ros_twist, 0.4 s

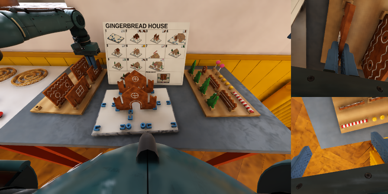R 352 -392 287, -1 1 -100, 100 0 -1, 110. L 604 299 78, 0 0 -100, 5 100 0, 7. Base. Head 1 47. Camera 109 1 358, 69 1 -73, 1 -100 0

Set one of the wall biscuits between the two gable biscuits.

right_twist: {linear: {x: 0.000, y: 0.000, z: 0.000}, angular: {x: 0.00, y: 0.00, z: 0.00}}
right_gripper: {position: 0.110}
left_twist: {linear: {x: -0.005, y: -0.006, z: 0.107}, angular: {x: 0.00, y: 0.00, z: 0.00}}
left_gripper: {position: 0.007}
cmd_vel: {linear: {x: 0.000, y: 0.000}, angular: {z: 0.000}}
head: {pan: 0.00, tilt: 0.00}
